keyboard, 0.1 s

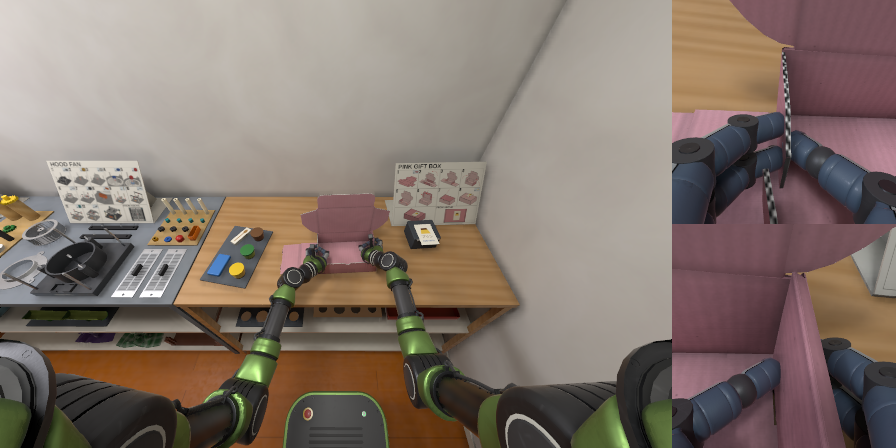R 157 803 610, 11 49 86, 97 -24 1, 2, tips 0 -9 140, 12 13 148, -12 8 147. L -78 785 561, 2 43 90, 100 0 -2, 0, tips 0 8 144, 12 -6 147, -12 -5 145. Base. Head 0 48. Camera 838, 0 74 67, 100 0 0

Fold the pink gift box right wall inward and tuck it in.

R> d1 w1 k2 j2 x2 thumb 0 -4 2 index 0 4 3 middle 0 4 3 L> f2 w1 q1 thumb 0 4 3 index 0 -4 2 middle 0 -3 2
